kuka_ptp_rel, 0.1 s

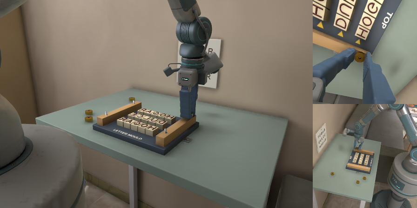R joints 63 36 108 3 33 63, 282 -478 56, 6 -4 -100, 78 -62 7, 26. Torso joints 151. Base. Camera -348 -220 311, 92 -22 -32, -22 -97 2

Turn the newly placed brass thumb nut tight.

PTP_REL {A1 -0.06, A2 0.16, A3 -0.36, A4 -1.03, A5 0.58, A6 9.38}
GRIP(14.7)
